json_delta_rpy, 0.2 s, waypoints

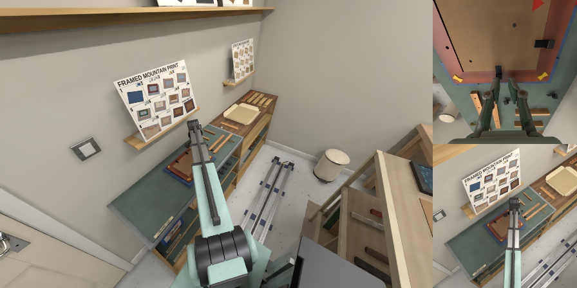R 555 -505 60, -1 -12 -99, 100 0 -1, 20. Base. Head -56 42. Camera -1 102 841, 41 -62 -67, -83 -55 0

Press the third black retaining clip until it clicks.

{"arm": {"position": {"x": 3.0, "y": -0.5, "z": 1.1}, "rotation": {"roll": 0.1, "pitch": -0.5, "yaw": 0.1}}, "base": {"forward": 0.0, "left": 0.6, "turn_left": 0.0}}
